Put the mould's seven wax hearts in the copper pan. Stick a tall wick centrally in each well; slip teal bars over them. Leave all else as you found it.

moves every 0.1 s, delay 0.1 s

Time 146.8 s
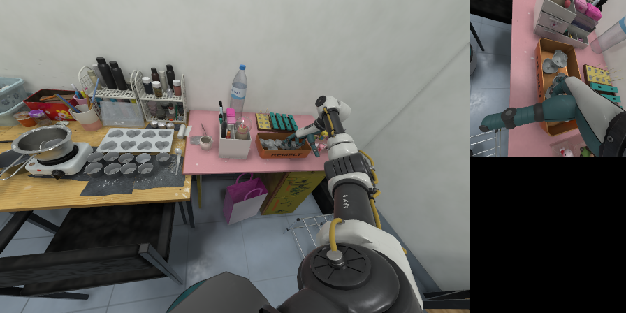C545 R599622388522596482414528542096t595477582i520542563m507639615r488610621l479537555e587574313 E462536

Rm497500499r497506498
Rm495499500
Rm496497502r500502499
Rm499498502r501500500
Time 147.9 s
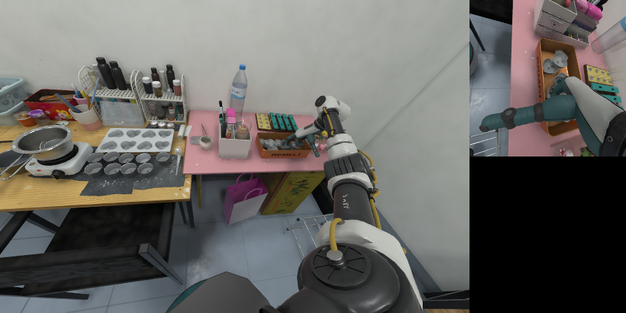C545 R598622388522596481414528542096t595477582i520542563m504636616r487615618l479537555e587574313 E462536

R502492495
R500488496
R499485497
R499484497
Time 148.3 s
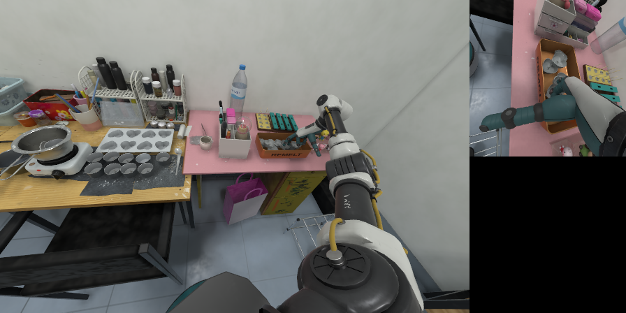C545 R599620387522596481414528542096t595477582i520542563m504636616r487615618l479537555e587573313 E462536

R498486497
R497488497
R496492497
hold
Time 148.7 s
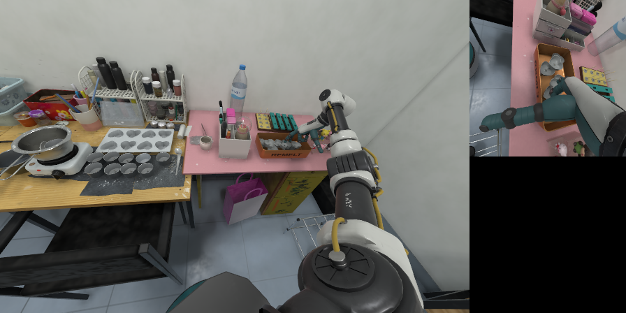C545 R599615388522596482414528542096t595477582i520542563m504636616r487615618l479537555e587571314 E462536

hold
hold
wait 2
Rt493499508i500495512m500492504r500499501
Rt476500522i500501540m500456509r500478504
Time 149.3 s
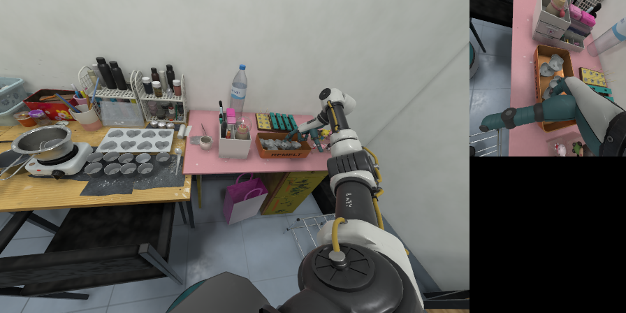C545 R598614388522596481414528542096t595477582i520542563m504636616r487615618l479537555e587571313 E462536

Rt444504535i499530559m501424491r501445493l500501501
Rt438510531i496567545m502425462r503432463l500501503
Rt449512518i498561519m502454451r503452447l500501504
Ri495533499r502482457
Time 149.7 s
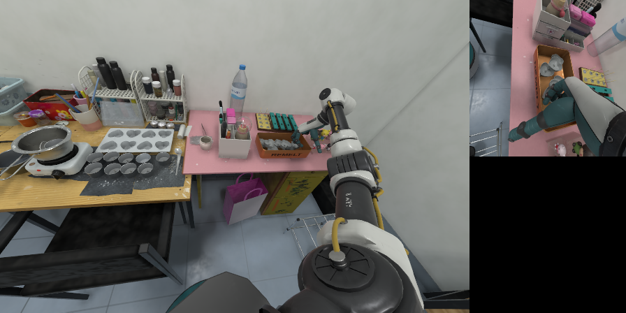C545 R598614388522596481414528542070t544479617i520570626m505559608r488558609l479538556e587571313 E462536

Rt488504502i498510497l500501502
Rt495501500
R499498497t497506502i499494501m500500499
R495496500501500501500t499514501i499488501
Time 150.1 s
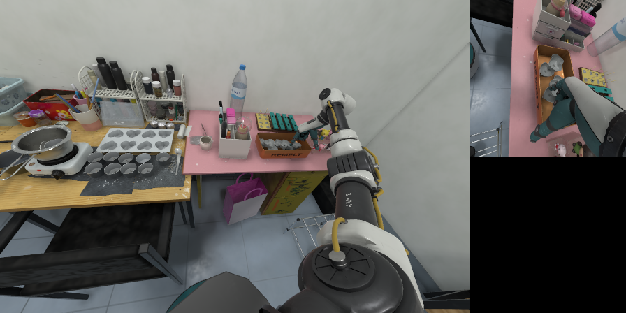C545 R598614388522596481414528542071t516487623i516604624m506543575r490540567l479539559e587571313 E462536

R490494504502500502500t499515501i499488500
R482491510503501504500t500510500i500493499
R476489514504502505500t500509499i500491499
R471487515505502506500t500511500i500488500
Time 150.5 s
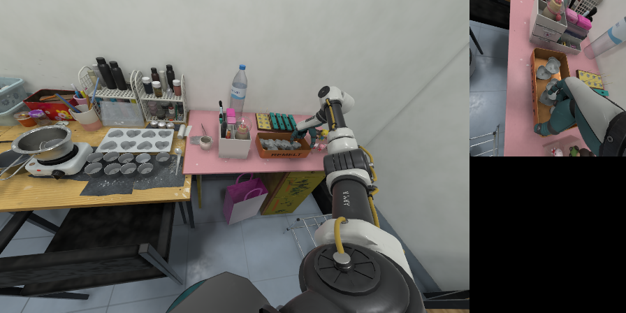C545 R595613391519597483413525543049t515503625i515590625m506544575r490540567l479539560e584571316 E462536

R472487513505502505500t500511500i500488500
R476489508504501505500t500511500i500488500
R483492503503501503500t500509500i500488500
R491495500t500509500i500488500
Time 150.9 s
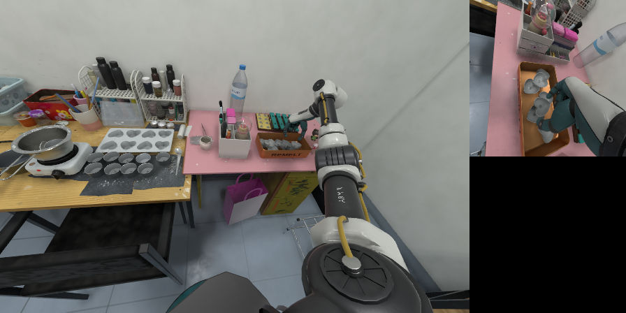C545 R584609397512599489413516546030t515515625i515576625m506543575r490540567l479539560e579571319 E462536

R497497497t500509500i500489500
Rt500510500i500495500
Rt500502499i500496499
Rt501510497i502487496m500500498r500500498l500500499
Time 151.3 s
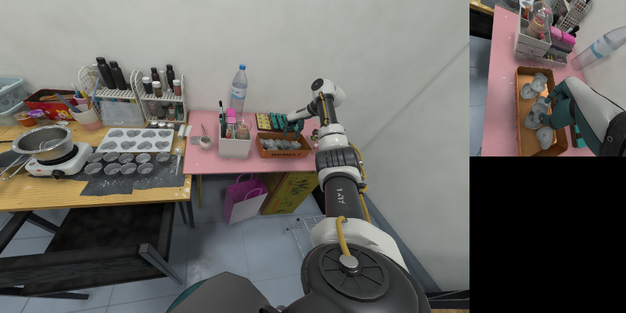C545 R582608398510599490413514547012t515526625i515563626m506543574r490540567l479539560e580572318 E462536

Rt500502499i500497499m500500499r500500499l501500500
Rt501512497i502491497m500500498r500500498l500500499
R499498496t502518494i503486494m500500497r500500497l500500497
R498498495t502522492i503481491l501500497
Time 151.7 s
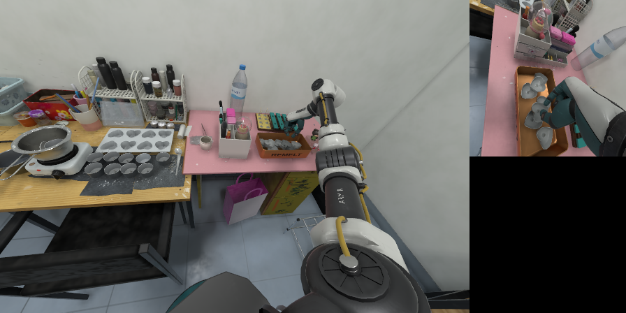C545 R582608398510599490413514547001t516533623i516556623m506543573r490540565l479539559e580572318 E462536

Rt499491503i498510504m500500502r500500502l500500502
Rt499494503i496507503m500500502r500500501l500500502
Rt499492503i496511503m500500503r500500502
Ri497505501r500500501l500500501
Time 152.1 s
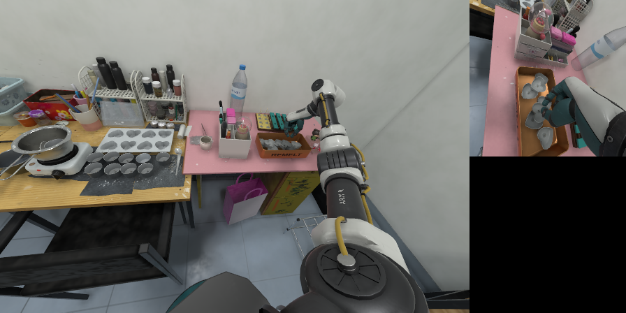C545 R581608397510599490413514547000t516536623i518556624m506543573r490540565l478539559e581572317 E462536

B501498501
Ri499501500 B502489505
B505477511
R501501500500500501500 B508464517
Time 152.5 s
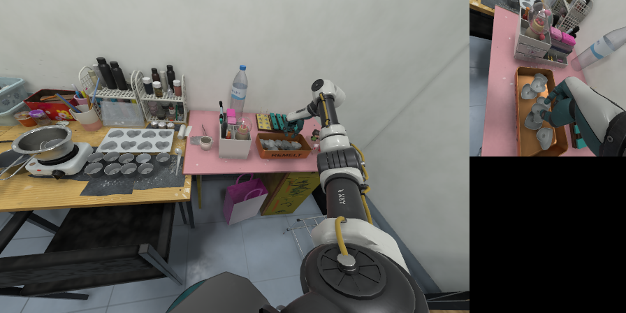C545 R582608398511599490413514547005t515532624i515561625m506543574r490540566l478539559e582573318 E462536

R502502501 B511455521
B513448524
B514446525
B513448525
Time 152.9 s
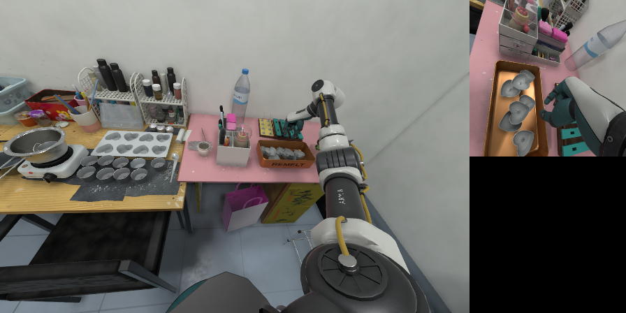C545 R582609398510599490413513547005t515532624i515561625m506543574r490540566l478539559e581572318 E462536

B512453523
B510460519
B507472513
B503485507
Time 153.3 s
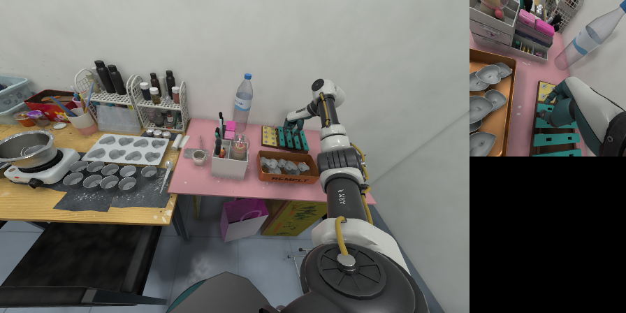C546 R581609397510599490413513547005t515532624i515561625m506543574r490540566l478539559e581572316 E462536

hold
hold
hold
hold
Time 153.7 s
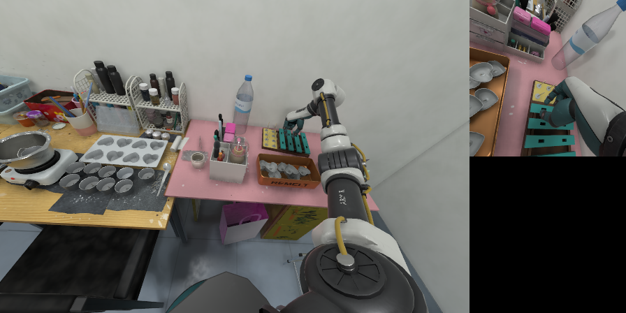C546 R581608397510599490413513547005t515532624i515561625m506543574r490540566l478539559e582572317 E462536

hold
hold
hold
hold
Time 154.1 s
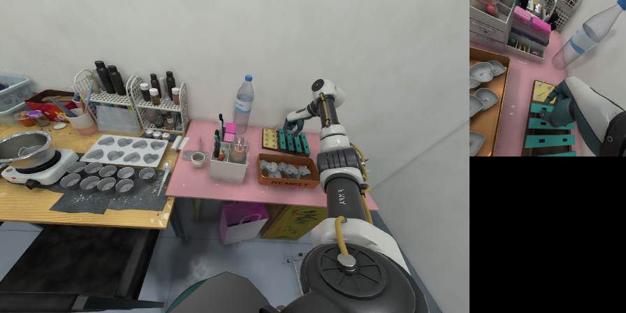C546 R581608397510599490413513547005t515532624i515561625m506543574r490540566l478539559e581572317 E462536

hold
hold
R494499500501501501500
R487499503503501503500
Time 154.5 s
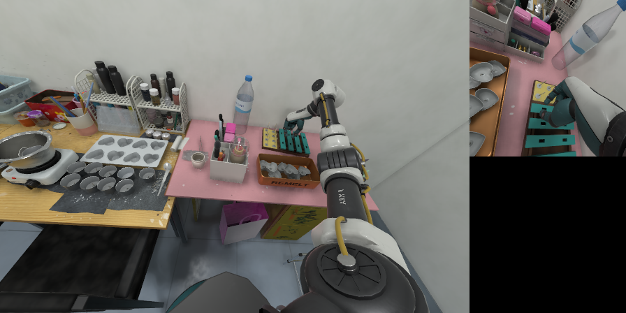C545 R581608397510599490413513547005t515532624i515561625m506543574r490540566l478539559e581572317 E462536

R479500506505502505500
R475501508506503506500
R478504506506503506500
R484505503505502504500
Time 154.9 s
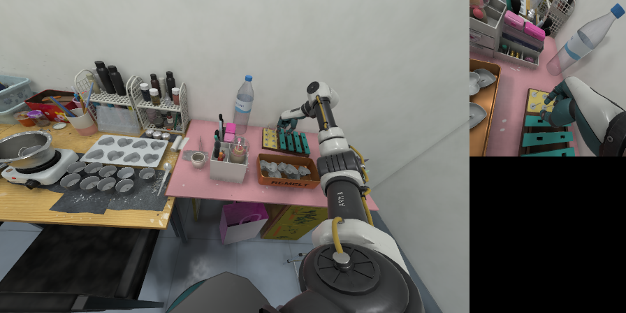C545 R573609401503600496414504550005t515532624i515561625m506543574r490540566l478539559e582574316 E462536

R492503500503501502500
hold
hold
hold
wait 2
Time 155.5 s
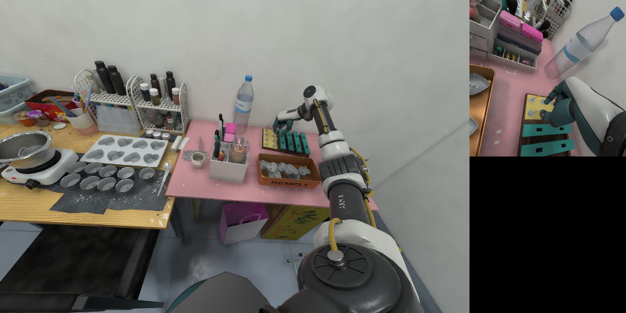C545 R570611402500600500414500551005t515532624i515561625m506543574r490540566l478539559e584576314 E462536

R500497498
hold
R500498498
hold
hold
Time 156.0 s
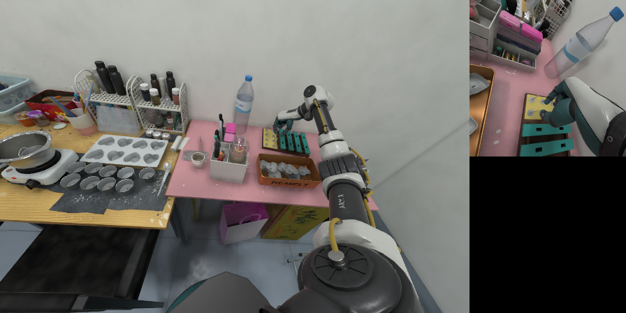C545 R570611403500600500414500551005t515532624i515561625m506543574r490540566l478539559e584576314 E462536

hold
R500504496
R500510496501500500500
R501514496
R500512497
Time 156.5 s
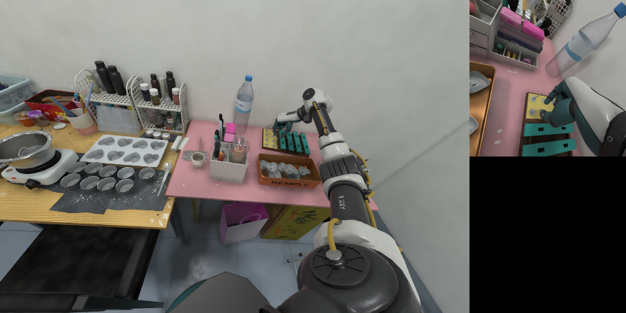C545 R570614402500600500414500551005t515532624i515561625m506543574r490540566l478539559e585577314 E462536

R500511497
R499510497
R500506498
hold
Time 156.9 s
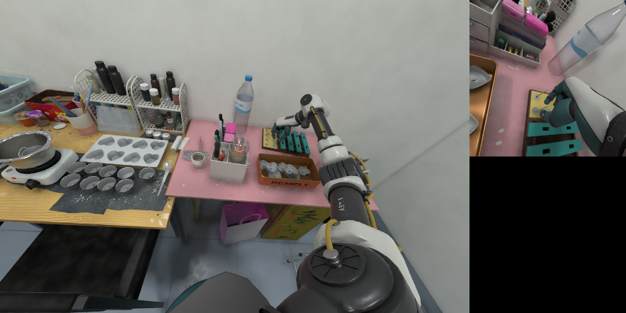C545 R570619402500600500414500551005t515532624i515561625m506543574r490540566l478539559e585578313 E462536

hold
hold
Rt500505500i501497500
hold
Ri500497500
